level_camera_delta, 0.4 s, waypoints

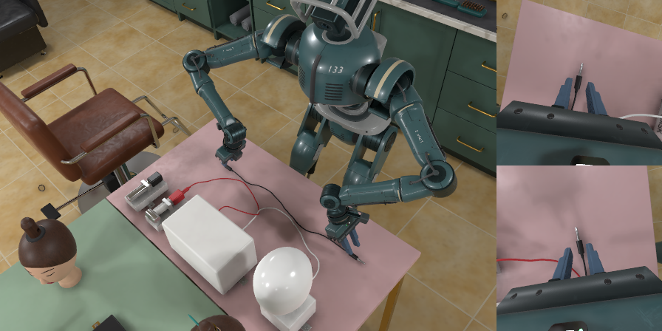R -209 1318 1194, -25 93 26, 70 -1 71, 27. L 201 1317 790, 31 90 -29, -70 1 -72, 27. Base. Camera 1372, -7 75 66, 100 10 0

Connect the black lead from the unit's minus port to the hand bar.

R498539503500500500500 L503539497500501500500 B500500500
